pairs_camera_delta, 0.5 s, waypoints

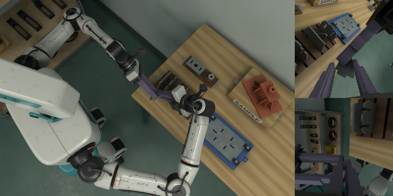R 55 -18 1023, -57 -20 80, 43 76 49, 7. L 32 -19 1023, 61 66 44, 2 54 -84, 42. Base. Camera 1155, 0 -27 -96

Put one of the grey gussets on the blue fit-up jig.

R: position x=+0 y=+0 z=+0 rotation rx=+0.0 ry=+0.0 rz=+0.1 grip=-7 | L: position x=+0 y=+0 z=+0 grip=+10 | base forward=+0 left=+0 turn_left=+0.0
